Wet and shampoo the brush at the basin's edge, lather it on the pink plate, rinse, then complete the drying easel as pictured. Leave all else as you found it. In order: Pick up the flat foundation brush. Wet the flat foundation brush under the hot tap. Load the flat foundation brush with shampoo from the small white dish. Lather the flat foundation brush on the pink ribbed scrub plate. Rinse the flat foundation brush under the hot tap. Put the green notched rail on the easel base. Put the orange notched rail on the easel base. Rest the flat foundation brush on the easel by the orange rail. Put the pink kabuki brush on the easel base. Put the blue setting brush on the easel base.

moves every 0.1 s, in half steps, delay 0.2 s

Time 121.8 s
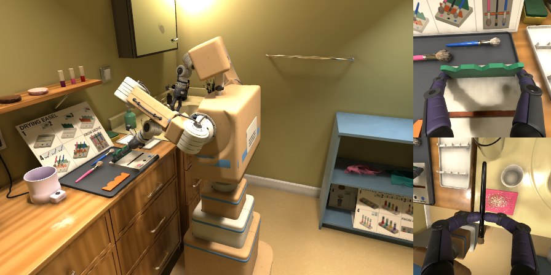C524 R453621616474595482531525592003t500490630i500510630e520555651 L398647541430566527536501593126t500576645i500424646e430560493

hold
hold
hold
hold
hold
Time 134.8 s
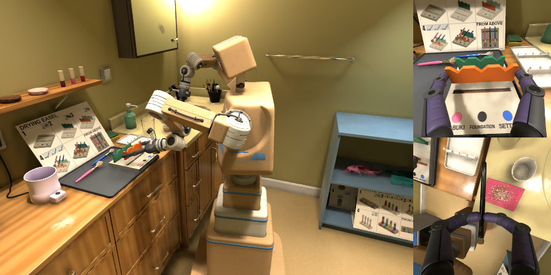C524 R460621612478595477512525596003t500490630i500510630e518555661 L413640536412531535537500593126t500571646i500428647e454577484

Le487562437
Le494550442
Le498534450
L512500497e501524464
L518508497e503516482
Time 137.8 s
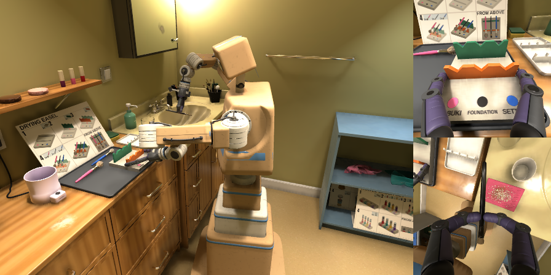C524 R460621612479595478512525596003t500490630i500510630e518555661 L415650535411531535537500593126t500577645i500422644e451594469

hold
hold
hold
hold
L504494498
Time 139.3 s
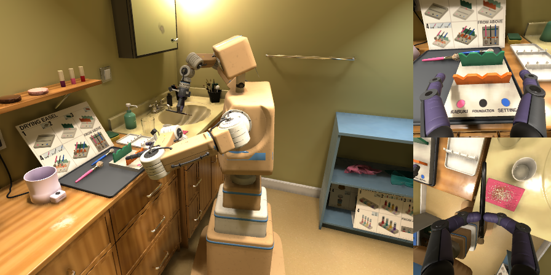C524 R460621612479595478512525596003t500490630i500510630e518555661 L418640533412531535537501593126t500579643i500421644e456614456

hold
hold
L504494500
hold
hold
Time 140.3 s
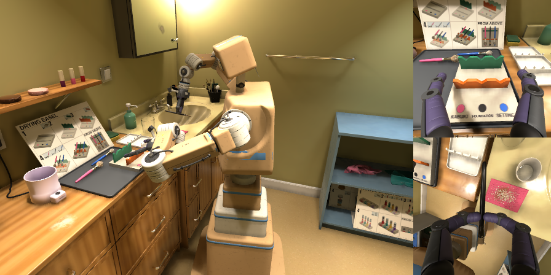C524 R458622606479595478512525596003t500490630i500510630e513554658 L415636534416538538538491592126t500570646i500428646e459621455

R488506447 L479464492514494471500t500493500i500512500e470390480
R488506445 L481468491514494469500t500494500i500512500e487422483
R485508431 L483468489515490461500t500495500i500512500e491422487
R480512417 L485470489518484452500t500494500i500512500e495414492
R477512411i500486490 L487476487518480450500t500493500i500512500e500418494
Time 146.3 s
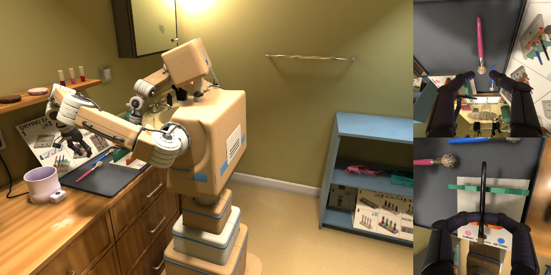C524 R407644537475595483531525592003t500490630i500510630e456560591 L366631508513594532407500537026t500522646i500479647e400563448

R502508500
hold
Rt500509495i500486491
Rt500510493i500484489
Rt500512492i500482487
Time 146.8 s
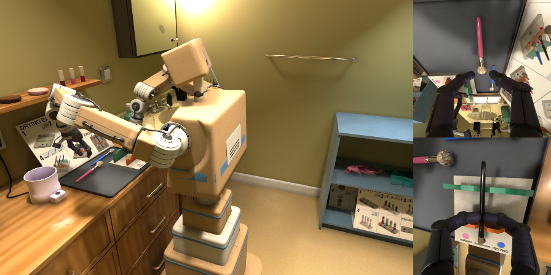C524 R407646537475595482531525592003t500490630i500510630e456562591 L366631507513594532407500537026t500522646i500479647e400563448

Rt500510494i500485490 L504500500
Rt500503498i500494497 L502512500
Rt500499500i500501500 L502526500
R504496502t500496500i500503500 L504532500
R504490502t500495500i500506500 L504530500
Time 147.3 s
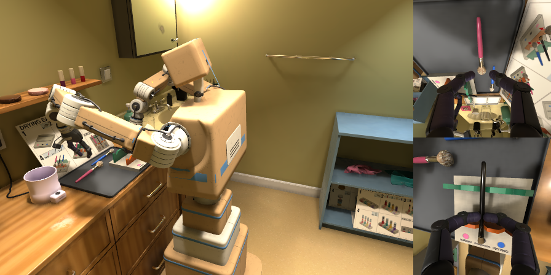C524 R407646537475595482531525592003t500490630i500509630e456562591 L366633507513594532407500537026t500522646i500479647e399564447

R504478504t500494500 L504518500
R504464506t500496500i500504501
R507452510498504500500t500499500 L504498500
R509446517496508498500
R516452529493518492500
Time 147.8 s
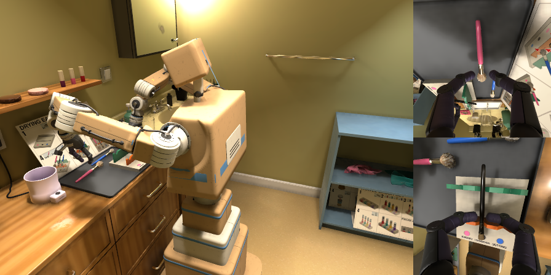C524 R407641538475595482532525591016t500483630i500515630e458558592 L366639508513594532407500537026t500522646i500479647e398567446

R521460542491532489500
R528470556489544485500
R533478566487552481500
R536482571484558479500
R536484571484556479500
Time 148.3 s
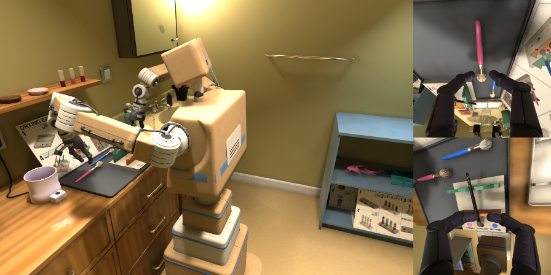C524 R412630549478596481558528576015t500484630i500515631e466555603 L366639507513594532407500537026t500522646i500479647e398567446

R538484571484556479500e542506551
R538484571485558481500e546506549
R538482571484558479500e549500542
R536482571484558479500e551496536
R535482570484558479500e549500532
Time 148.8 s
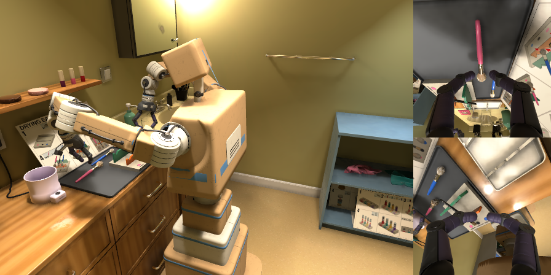C524 R422626569484596476593523529015t500484630i500516631e480556618 L366639508513594532407500537026t500522646i500479647e398567446

R535484570484556479500e548500528
R535484568487556481500e552492522
R533484564487554481500e545492517
R523488540491534487500
R509494515498514494500
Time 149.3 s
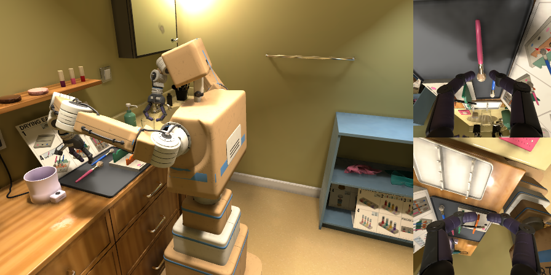C524 R431622588487594469596505474015t500484630i500516631e495555626 L366639508513594532407500537026t500522646i500479647e398567446

hold
R502496498
hold
hold
hold
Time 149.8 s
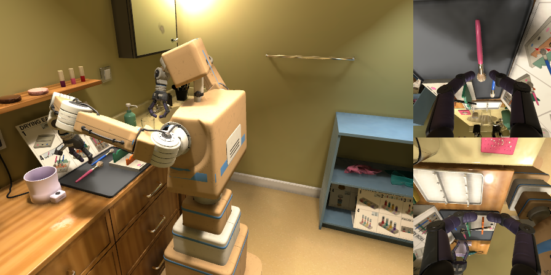C524 R433621592488594468593500463015t500484630i500516631e496555626 L366639508513594532407500537026t500522646i500479647e398567447

hold
R500498496 L502500498
R500498494
hold
hold
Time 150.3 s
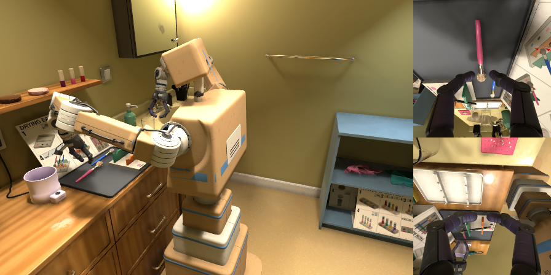C524 R433621592488594468593500464015t500484630i500516631e496555626 L366639508513594532407500537026t500522646i500479647e398567447

hold
Rt500498502i500503502 L502498496
Rt500486511i500515511
Rt500465518i500536518
Rt500453514i500548514
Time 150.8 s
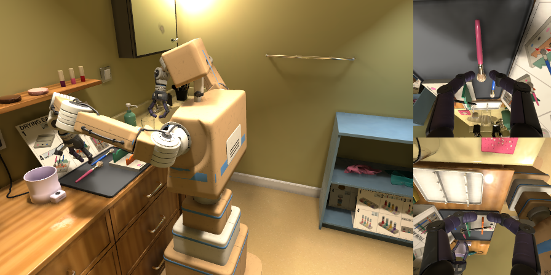C524 R433621592488594468593500464018t500483631i500517632e496555626 L366639508513594532407500537026t500522646i500479647e398567447

Rt500458505i500543505
Rt500474499i500528499
Rt500488498i500513498
Rt500495499
hold
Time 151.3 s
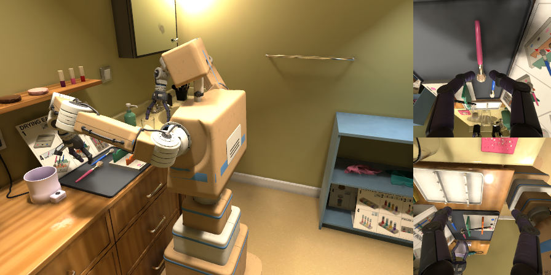C524 R433621592488594468593500464126t500428647i500572647e496555626 L366639508513594532407500537026t500522646i500479647e398567447

Rt500512500i500488500 L506510500
L508530499
Ri500490499 L508542497
Rt500507499i500491499 L508540497
Rt500506499i500490499 L508536499
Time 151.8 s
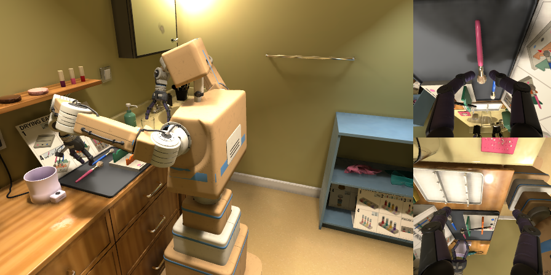C524 R433621592488594468593500464109t500437647i500563647e496555626 L366644508513594532407500537026t500522646i500479647e397571446

Rt500506500i500489500 L504530498
Rt500506500i500488500 L502522498
Rt500507500i500488500 L502514498
Rt500507500i500488500 L504510498
Rt500507500i500488500
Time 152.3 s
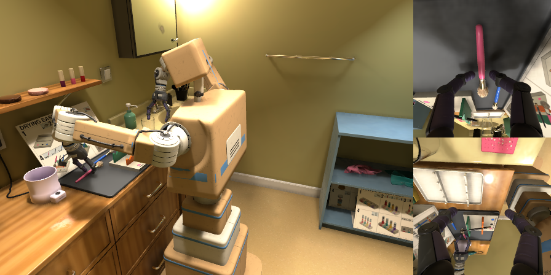C524 R433621592488594468593500464086t500446646i500549647e496555626 L367652508513594532407500537026t500522646i500479647e396575445

Rt500507500i500488500
Rt500508500i500488500
Rt500508500i500488500
Rt500510500i500488500 Lt500496500i500504500
Rt500512500i500490500 Lt500495500i500505500
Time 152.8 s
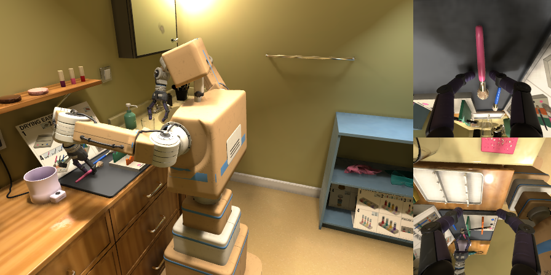C524 R433621592488594468593500464057t500457646i500531647e496555626 L367653508512594532407500536026t500522646i500479646e395576445

Rt500512500i500495500
Rt500512500i500496500 Lt500494500
Rt500504499i500497499 Lt500494500i500506500
Rt500509497i500483494 Lt500494500
Rt500502499i500497499 Lt500494500i500506500
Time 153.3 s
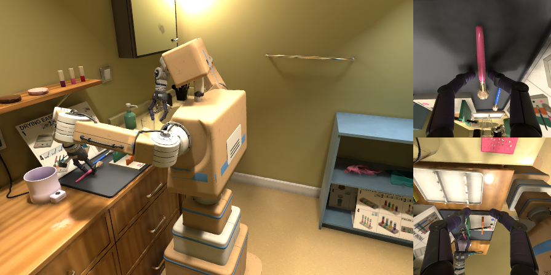C524 R433621592488594468593500464029t500474646i500520647e496555626 L367653508512594532407500536022t500518647i500480647e395575445

Rt500511497i500487495 Lt500493499i500506499
Rt500500502i500508503 Lt500493499i500506500
Rt500501500i500499500 Lt500492499i500506500
Rt500497502i500510503 Lt500494497i500504498
Ri500506502 Lt500489495i500511494
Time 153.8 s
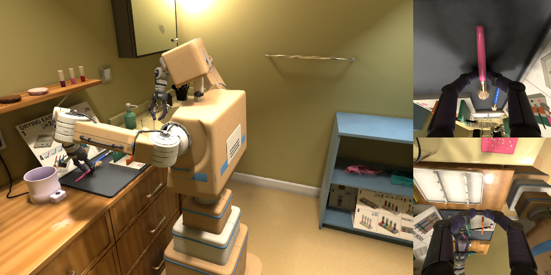C524 R433621592488594468593500464014t500481645i500512644e496555626 L366653508512594532407499536012t500515647i500487647e395575444

Rt500500501 Lt500484493i500517491
Lt500484493i500518491
Li500517492
hold
hold
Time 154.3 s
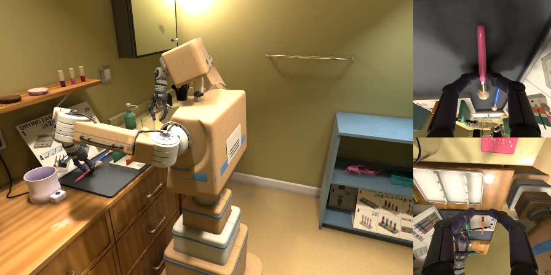C524 R433621592488594468593500464022t500480646i500519647e496555626 L367653508512594532407499536008t500514646i500489646e395575444

hold
L506492496
L506478496
L504454498t500487495i500515494
L504438500500502500500t500492497i500509497
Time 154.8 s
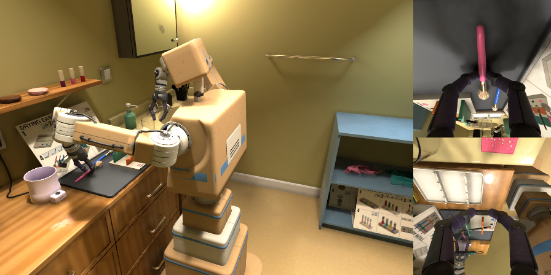C524 R433621592488594468593500464022t500480646i500519647e496555626 L367652508512594532407500536008t500513646i500489646e396574444

L508432503502508502500t500493497i500508497
L517438507504518506500
L529454512509534509500
L539472517513548513500t500494498
L544482519515556517500t500493498i500511496
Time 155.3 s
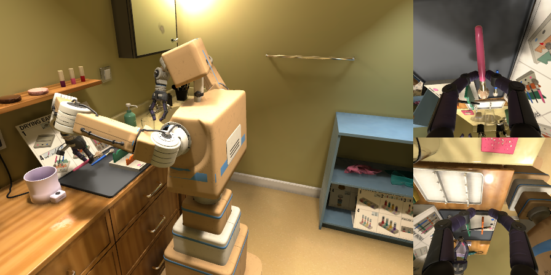C524 R433621592488594468593500464022t500480646i500519647e496555626 L369637509512594533411496546009t500513646i500487647e398565444

L544486521517558517500t500492497i500513495
L546488523517560517500t500490496i500514494
L546488523517560517500t500489495i500516492
L546486523517558517500t500488495i500518492
L546486523517560517500t500487494i500520491
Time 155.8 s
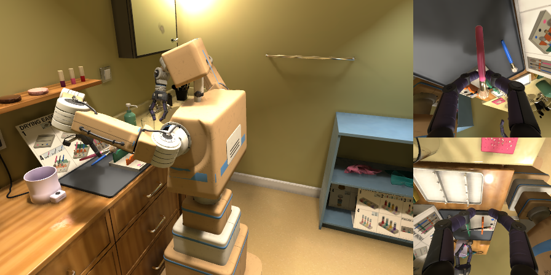C524 R433621592488594468593500464022t500480646i500519647e496555626 L381633516517591539450475583009t500513646i500488647e399563440

L546486525517562519500i500519491
L546488525517558517500
L546488523517560517500
L544490521517558517500
L536500519515548513500
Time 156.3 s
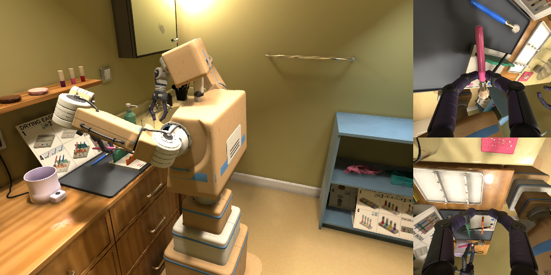C524 R433621592488594468593500464022t500480646i500519647e496555626 L393630523525588541506457590008t500513646i500488646e400560442

L527512514511534509500
L514530505506518506500t500489496i500517493
L506540500502508502500t500493497i500511495
L504528498t500494498i500509496
L502510498
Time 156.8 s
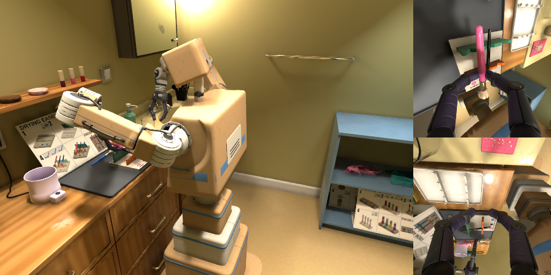C524 R433621592488594468593500464022t500480646i500519647e496555626 L400634527530587540539451578008t500513646i500488646e400562446

Lt500494498
hold
hold
L502510498
L502520498
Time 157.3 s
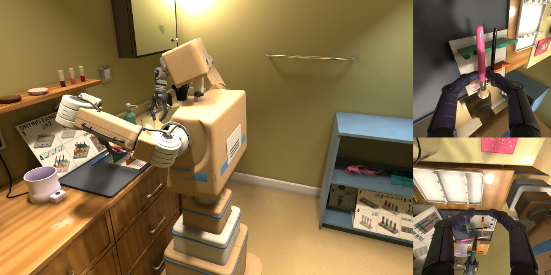C524 R433621592488594468593500464022t500480646i500519647e496555626 L400637527531587539539451578009t500513646i500488646e399563446

L502522496
L502516496
L502512498
L502510498
hold
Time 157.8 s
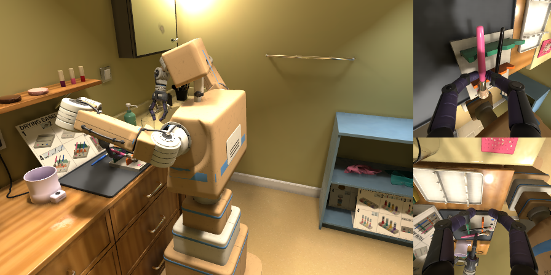C524 R433621592488594468593500464022t500480646i500519647e496555626 L400642527531587539539451578009t500513646i500488646e398566446

hold
L502498498500500502500
hold
hold
R476506522504510498500 Lt500495498i500506498
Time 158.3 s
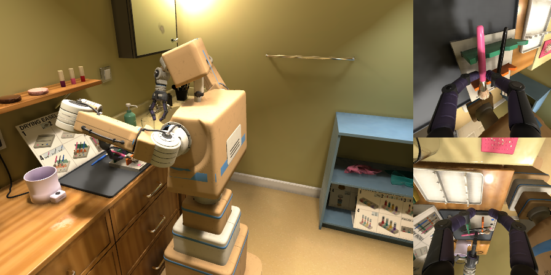C524 R433621592488594468593500464022t500480646i500519647e496555626 L400643527530587539540451578009t500514647i500488646e398567446

R450516548508518495500 Lt500498499i500502499
R438522559512522493500 L500496496t500501500i500499500
R444518552512522495500 L500490494t500503500i500497500
R468508531508514499500 L499478492t500505500i500495500
R491500509 L501466490e508478495
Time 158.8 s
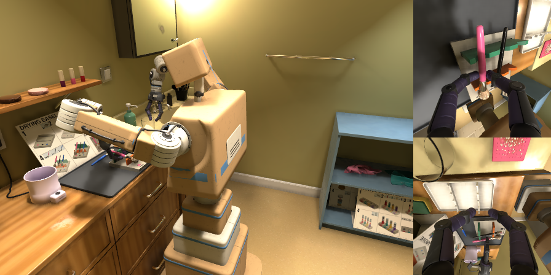C524 R422625602488596475588498452022t500480646i500519647e485555621 L400642527530587539540451578012t500515647i500487646e398566446

R502498500502502502500 L499454484
L496450476500498498500
L491454461498496496500t500500499
R500496498 L486460445496494496500
L482470427494492496500
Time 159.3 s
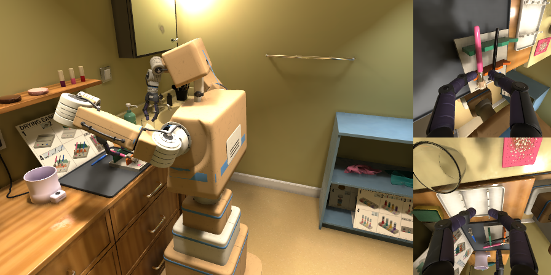C524 R420626605487596477586499448022t500480646i500519647e484556621 L399632523530587540538451578021t500520647i500483646e400559440

L479476411492490495500i500499501
L479480405491488493500
L479482405491488493500
L477482404491488493500
L477484404489488493500
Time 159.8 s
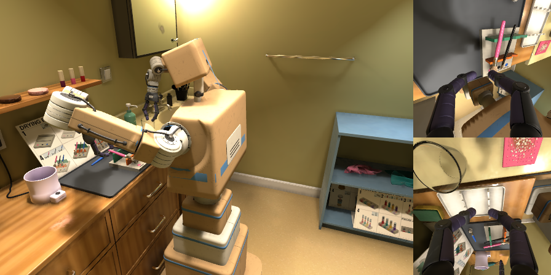C524 R419626605487597477585499448022t500480646i500519647e484555621 L393625501530588538528454584022t500519646i500481647e403556423

L476484402489488493500
L479484407489488493500
L488488445494492494500
L496494480
hold
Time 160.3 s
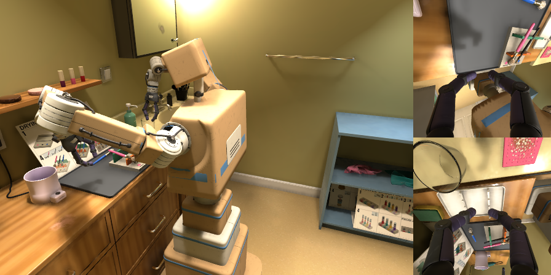C524 R419626605487597477585500448022t500480646i500519647e484555621 L387621476532588535515459590022t500519646i500481647e408553413

hold
hold
hold
hold
R504498500
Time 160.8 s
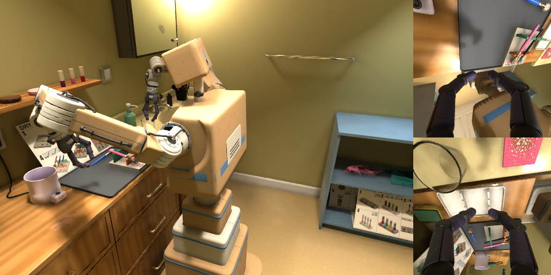C524 R419626605487597477585500448022t500480646i500519647e484555620 L386621475532588534515460590022t500519646i500481647e408553413

hold
hold
hold
B500503504
B498511516
